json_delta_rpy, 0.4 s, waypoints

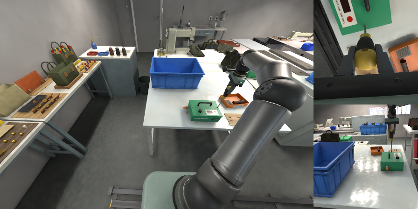R 584 -322 255, 1 0 -100, 99 -17 0, 31. Base. Camera 13 152 703, 69 2 -72, 2 -100 0

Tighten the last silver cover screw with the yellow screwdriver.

{"arm": {"position": {"x": -0.9, "y": 1.7, "z": -3.0}, "rotation": {"roll": -0.2, "pitch": -0.2, "yaw": -55.1}, "grip": 0.20}, "base": {"forward": 0.0, "left": -0.1, "turn_left": 0.0}}
